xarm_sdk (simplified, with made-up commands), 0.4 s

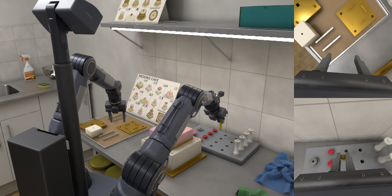R 784 -281 136, 63 -16 -76, -26 -97 0, 12. L 545 241 141, 23 11 -97, 43 -90 0, 64. Base. Camera -573 -590 749, 82 47 -33, 48 -87 -3
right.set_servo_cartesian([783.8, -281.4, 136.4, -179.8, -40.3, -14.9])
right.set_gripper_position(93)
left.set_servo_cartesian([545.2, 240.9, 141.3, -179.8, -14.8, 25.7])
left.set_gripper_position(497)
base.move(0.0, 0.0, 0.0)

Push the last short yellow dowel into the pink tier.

right.set_servo_cartesian([705.5, -237.6, 187.4, -179.9, -40.0, -14.9])
right.set_gripper_position(0)
left.set_servo_cartesian([545.5, 240.9, 141.2, -179.8, -14.7, 25.7])
base.move(0.0, 0.2, 0.0)
